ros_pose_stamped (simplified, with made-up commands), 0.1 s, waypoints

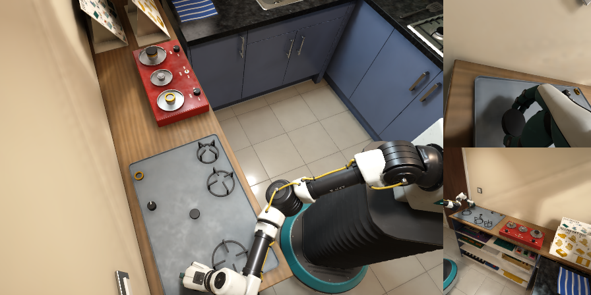R 362 -696 958, 0 0 -100, -10 -100 0, 43, tips 15 17 124, 24 75 125, 6 75 125, -10 41 57, -21 41 52. Base. Camera 385 -603 1975, -48 -8 -87, -15 99 0
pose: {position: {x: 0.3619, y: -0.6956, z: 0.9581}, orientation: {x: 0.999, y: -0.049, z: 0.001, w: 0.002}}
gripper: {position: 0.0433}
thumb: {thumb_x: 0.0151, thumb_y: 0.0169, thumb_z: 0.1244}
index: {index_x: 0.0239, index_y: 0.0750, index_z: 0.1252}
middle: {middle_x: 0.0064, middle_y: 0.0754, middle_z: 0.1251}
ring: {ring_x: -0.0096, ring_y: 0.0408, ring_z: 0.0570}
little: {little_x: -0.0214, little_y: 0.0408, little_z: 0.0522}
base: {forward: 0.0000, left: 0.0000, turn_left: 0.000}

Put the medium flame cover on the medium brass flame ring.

pose: {position: {x: 0.3574, y: -0.7160, z: 0.9981}, orientation: {x: 0.998, y: -0.057, z: -0.003, w: 0.003}}
gripper: {position: 0.0287}
thumb: {thumb_x: 0.0162, thumb_y: 0.0354, thumb_z: 0.1212}
index: {index_x: 0.0228, index_y: 0.0659, index_z: 0.1235}
middle: {middle_x: 0.0062, middle_y: 0.0660, middle_z: 0.1225}
ring: {ring_x: -0.0094, ring_y: 0.0407, ring_z: 0.0568}
little: {little_x: -0.0210, little_y: 0.0405, little_z: 0.0524}
base: {forward: -0.0001, left: -0.0001, turn_left: 0.000}
